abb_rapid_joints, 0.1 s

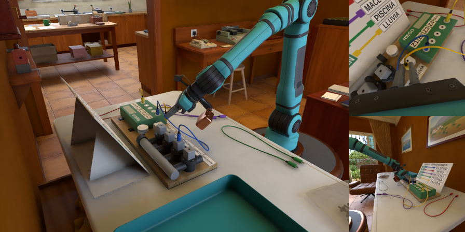R joints -20 5 114 -54 40 -97, 765 135 108, 64 -32 -70, -45 -89 -1, 12. Camera 980 999 558, -24 -86 -46, -96 27 -1
MoveAbsJ [-20.2,4.6,113.9,-53.9,40.0,-96.7], vmax, fine, tool0;
g_MoveTo 12.1;

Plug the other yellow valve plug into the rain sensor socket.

MoveAbsJ [-18.8,5.9,112.7,-54.3,39.1,-98.0], vmax, fine, tool0;
g_MoveTo 0.3;
